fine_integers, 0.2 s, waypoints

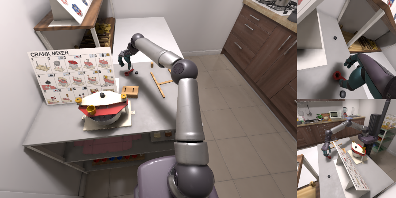R 760 218 77, 0 1 -100, 69 73 0, 46, tips 15 16 125, 24 77 125, 6 77 126, -10 40 66, -21 39 59. Base. Camera 18 146 634, 62 -7 -78, -11 -99 0
75990,21785,7672,-11628,-29152,-82,4588,1532,1630,12462,2384,7688,12512,647,7748,12558,-971,4045,6572,-2132,3860,5942,0,0,0

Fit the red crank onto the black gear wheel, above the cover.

75905,21939,7664,-11354,-29329,8,4556,1538,1631,12463,2381,7692,12510,641,7690,12552,-979,4063,6495,-2078,3866,5890,0,8,0
